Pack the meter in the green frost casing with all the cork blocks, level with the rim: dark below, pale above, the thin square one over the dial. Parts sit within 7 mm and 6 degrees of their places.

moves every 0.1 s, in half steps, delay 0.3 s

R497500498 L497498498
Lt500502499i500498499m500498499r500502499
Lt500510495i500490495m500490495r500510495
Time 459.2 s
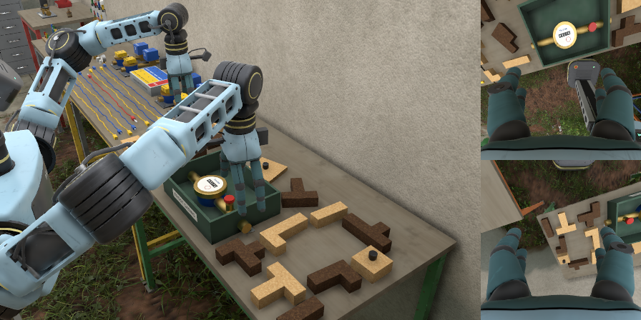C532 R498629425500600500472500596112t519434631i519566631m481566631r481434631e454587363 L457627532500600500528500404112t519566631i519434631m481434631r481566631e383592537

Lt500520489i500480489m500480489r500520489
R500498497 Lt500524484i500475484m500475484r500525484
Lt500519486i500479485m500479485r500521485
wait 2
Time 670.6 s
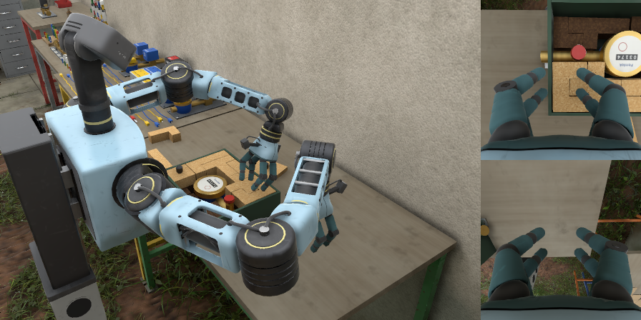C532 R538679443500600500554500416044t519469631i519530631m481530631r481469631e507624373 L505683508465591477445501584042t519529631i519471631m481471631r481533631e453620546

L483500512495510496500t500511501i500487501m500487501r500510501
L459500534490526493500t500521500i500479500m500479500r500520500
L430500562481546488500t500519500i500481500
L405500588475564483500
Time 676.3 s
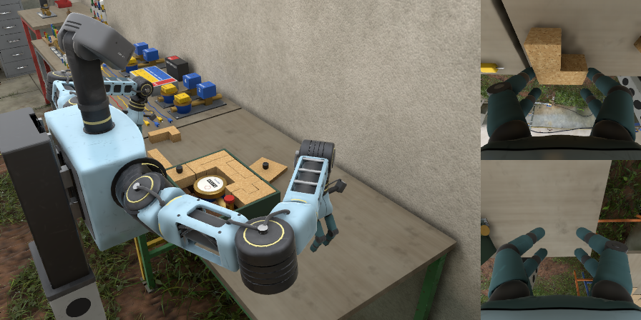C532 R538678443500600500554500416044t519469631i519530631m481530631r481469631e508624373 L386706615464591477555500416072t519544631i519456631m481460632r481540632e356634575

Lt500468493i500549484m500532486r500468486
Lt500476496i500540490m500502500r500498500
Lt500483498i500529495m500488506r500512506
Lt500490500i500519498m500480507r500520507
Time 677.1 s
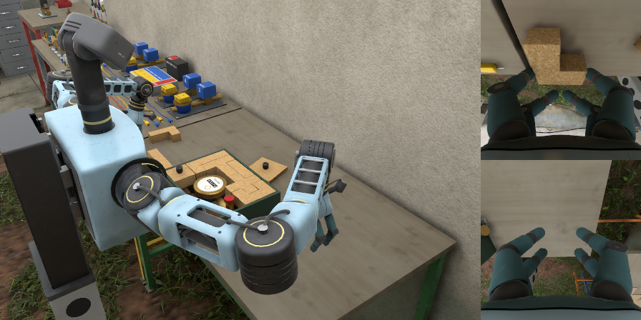C532 R538678443500600500554500416044t519469631i519530631m481530631r481469631e508624373 L386706615464591477555500416069t519542631i519457631m481486627r481514627e356634575

L502462497t500497500
L509430489t500493500i500510500m500501500r500499500
L533416457t500487499i500519498m500512498r500488498
L561422421t500480498i500530495m500523495r500477495
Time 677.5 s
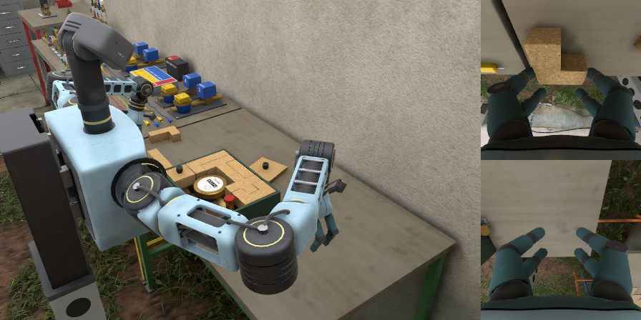C532 R538678443500600500554500416044t519469631i519530631m481530631r481469631e508624373 L387706615464590477555500416071t519544631i519456631m481465631r481534631e355633575

L584438391t500480497i500532494m500522494r500478494
L597450377t500485499i500524497m500508498r500492498
L601458371t500490500i500518499m500493502r500507502
L603460370t500493500i500513499m500485504r500515504
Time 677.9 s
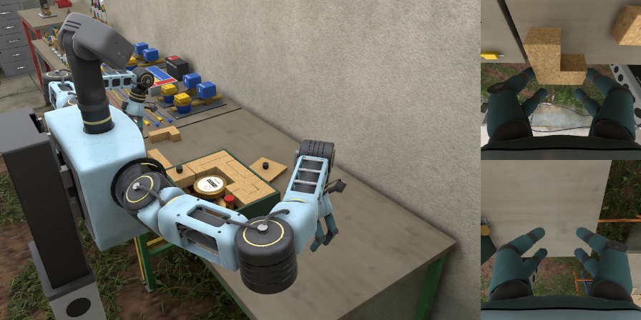C532 R538678443500600500554500416044t519469631i519530631m481530631r481469631e508624373 L391695610465591477555500416069t519542631i519457631m481474630r481526630e353633573

L604460368t500495500i500509500m500484503r500516503
L602462367t500496500i500507500m500487502r500513502
Re499500502 L602462367t500498500i500505500m500490501r500510501e582484538
L602462367497500498500i500504500m500493500r500507500
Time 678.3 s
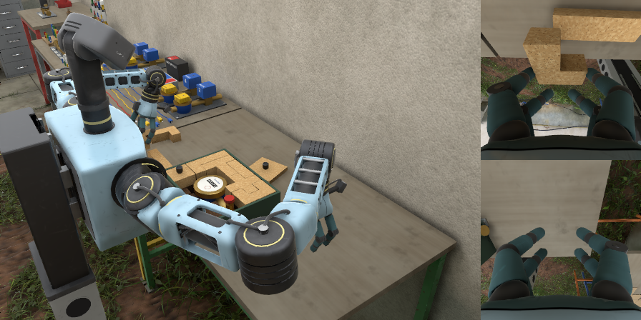C532 R538678443500600500554500416044t519469631i519530631m481530631r481469631e508624373 L408687590464591478554501416070t519543631i519457631m481478629r481522629e356632575

L601460368t500494500i500510500m500501500r500499500
L601464368t500490500i500517499m500509499r500491499
L602474367t500483499i500526497m500519497r500481497
L605484366t500482498i500528496m500519496r500481496e652472506
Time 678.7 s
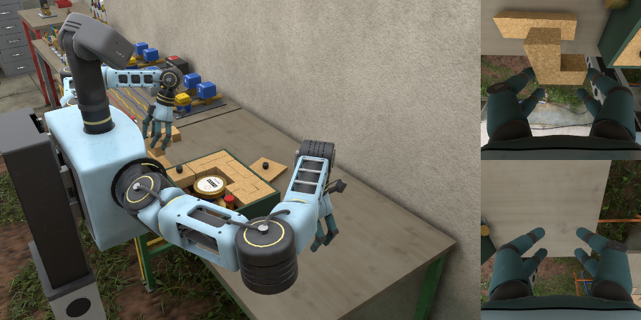C532 R538678443500600500554500416044t519469631i519530631m481530631r481469631e508624373 L425681569464591478554501416071t519543631i519456631m481465631r481535631e368630581

L605494364t500486499i500522498m500508499r500492499
L605500364t500491500i500516499m500495501r500505501
L605506364t500494500i500512499m500488502r500512502
L605512364t500496500i500509500m500486502r500514502
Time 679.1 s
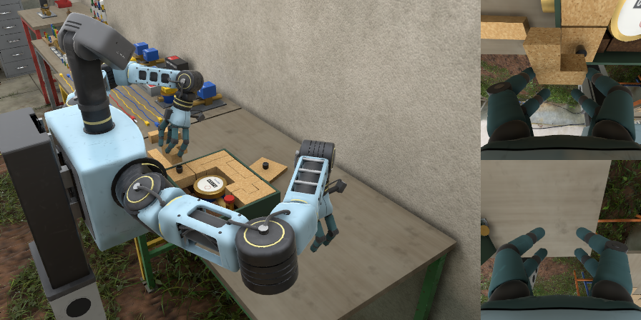C532 R538678443500600500554500416044t519469631i519530631m481530631r481469631e508624373 L442676548464591478554501416069t519542631i519457631m481478629r481522629e390626585

L604514365t500497500i500506500m500488501r500512501
L599518371t500498500i500505500m500491501r500509501e638504422
L578524396t500496500i500506500m500496500r500504500e602504432
L552530426t500493500i500512500m500503500r500497500
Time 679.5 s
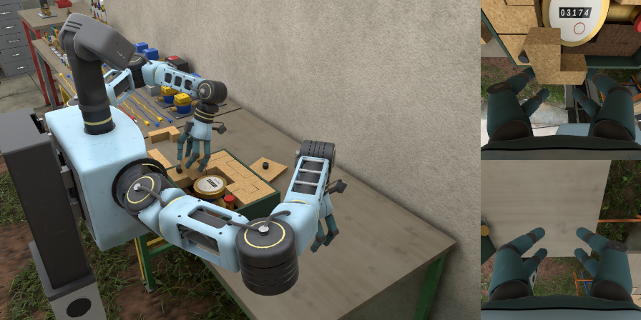C532 R538679443500600500554500416044t519469631i519530631m481530631r481469631e507624373 L462677523464591478554501416070t519543631i519456631m481470630r481530630e423624577

L526528459t500487499i500519498m500512498r500488498
L511520483t500482498i500527496m500520496r500480496
Lt500484499i500525497m500515497r500485497
Lt500489500i500519499m500502500r500497500
